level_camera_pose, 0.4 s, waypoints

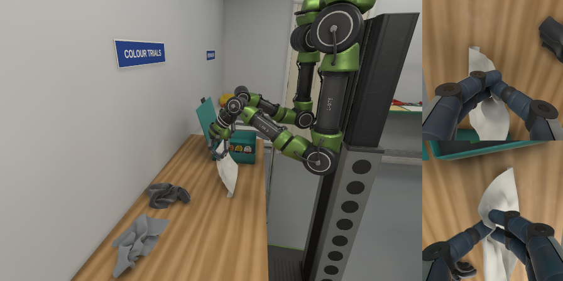R 82 429 1082, 1 100 0, 96 -1 -27, 0, tips 0 -9 145, 12 4 147, -12 3 147. L 33 427 849, 0 100 0, -98 0 21, 0, tips 0 5 145, 12 2 145, -12 -7 148. Base. Camera 1494, 0 38 92, 100 0 0
R520607521501600500596499473000t500500500i500500500m500500500 L508607462500600500402500521000t500500500i500500500m500500500 B500500500

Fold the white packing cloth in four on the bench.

R513615523500600500596500472000t500520489i500483492m500484491 L501614465500600500402500521000t500478487i500513492m500521490
